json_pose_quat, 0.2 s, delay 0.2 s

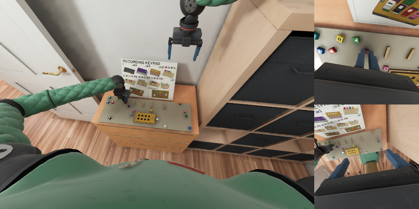R 637 -61 460, 0 0 -100, 0 -100 0, 110. L 634 315 46, 0 0 -100, -15 -99 0, 13. Camera 134 10 804, 54 5 -84, 10 -100 0
{"right": {"position": [0.637, -0.061, 0.460], "rotation": [0.001, 1.000, 0.000, -0.001], "gripper": 0.110}, "left": {"position": [0.634, 0.315, 0.046], "rotation": [0.001, 0.997, -0.077, 0.001], "gripper": 0.013}}

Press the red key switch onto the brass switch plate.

{"right": {"rotation": [0.000, 1.000, 0.000, -0.001]}, "left": {"position": [0.634, 0.315, 0.040], "rotation": [0.001, 0.997, -0.075, 0.000], "gripper": 0.000}}
